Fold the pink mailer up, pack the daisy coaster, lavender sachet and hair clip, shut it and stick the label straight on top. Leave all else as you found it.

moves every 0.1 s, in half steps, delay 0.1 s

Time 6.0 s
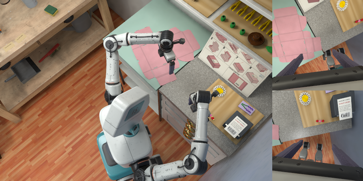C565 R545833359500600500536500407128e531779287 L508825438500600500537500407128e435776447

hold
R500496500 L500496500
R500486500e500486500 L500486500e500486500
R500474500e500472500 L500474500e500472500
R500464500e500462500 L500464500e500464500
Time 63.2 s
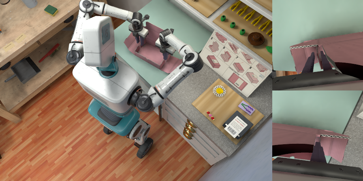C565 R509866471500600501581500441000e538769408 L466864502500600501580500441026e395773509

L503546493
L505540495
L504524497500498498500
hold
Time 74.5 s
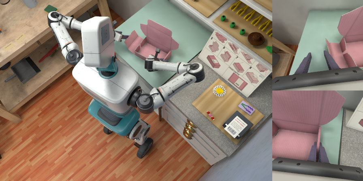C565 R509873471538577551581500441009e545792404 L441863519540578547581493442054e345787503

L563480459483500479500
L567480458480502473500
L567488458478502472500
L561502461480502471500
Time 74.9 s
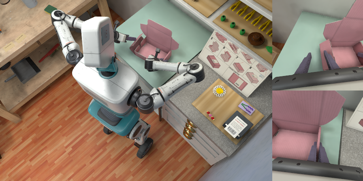C565 R509873471538577551581500441009e545792404 L455859510555575537578470445054e349788505

L556514464483502475500e518518509
L545518472
L536516478500502502500
L538516478507500515500
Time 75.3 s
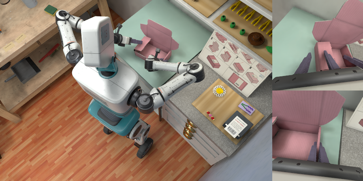C565 R509873471538577551581500441009e545792404 L465861502563571532574459446054e356791508

L540516476513500522500
L525524485516502527500
L506534501519500531500
L492534510521500531500
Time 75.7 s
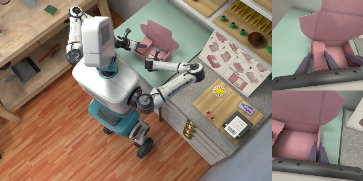C565 R509873471538577551581500441009e545792404 L470865499549577541579480443055e378790512

L487530515518500527485e559488500
L487528515512500520500e542494497
L488528513509500514500
L494520509
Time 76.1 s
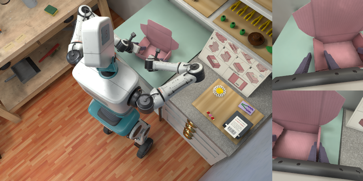C565 R509873471538577551581500441009e545792404 L467871501537579549581499441040e388790512

hold
L499506506
L499506506500500502460
hold
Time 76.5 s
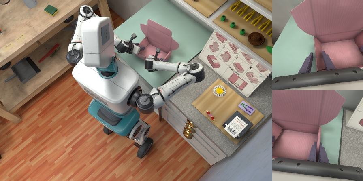C565 R508873471537577552581501441009e545792404 L467872501537579550581499441023e389790512

hold
R503536493
hold
hold
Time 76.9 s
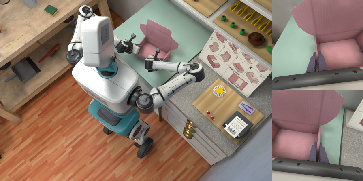C565 R508873471537577552581500441009e545792404 L466872502536579550581500441008e388790512

hold
R502502502500500500500
hold
hold
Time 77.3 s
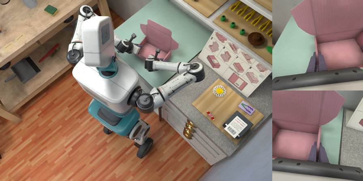C565 R509873471538577552581500441009e545791404 L467872502536579550581501441008e388790512

hold
hold
R500500500500500500500
hold
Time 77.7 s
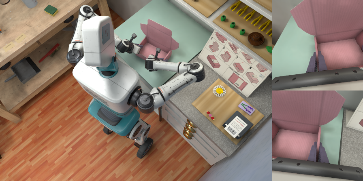C565 R509873471538577552581500441009e545791404 L467872502536579550581500441008e389790512

hold
hold
R500502500500500500515
hold
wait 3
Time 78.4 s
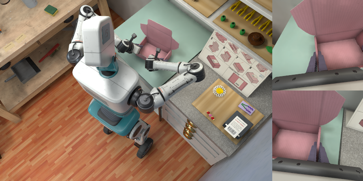C565 R509873471538577552581500441019e545791404 L467872502536579550581500441008e389790512

R500500500
R497498496
R483484475495500503500
R468464452
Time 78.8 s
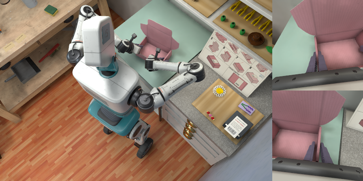C565 R508873470537577551581500441024e545790404 L467872502536579550581500441008e389790512

R462442444
R463428450498502502497
R464434483491500514500
R464452524481496526500
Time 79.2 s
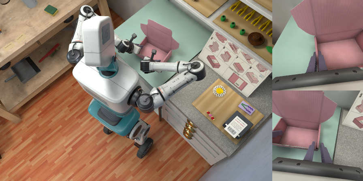C565 R500859459535580549581501441024e545783403 L467872502536579550581500441008e389790512

R466472562474494540497
R469486586469492549493
R471488596470492551500
R469488596471492549495
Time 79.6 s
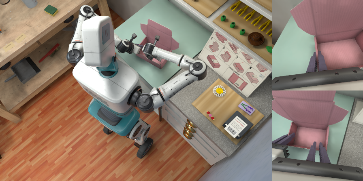C565 R493853474505595531581514443014e544782404 L467872502536579550581500441008e389790512

R455494591479492539500
R438502584487494527500
R425508574493498516500
R418514566499500504493
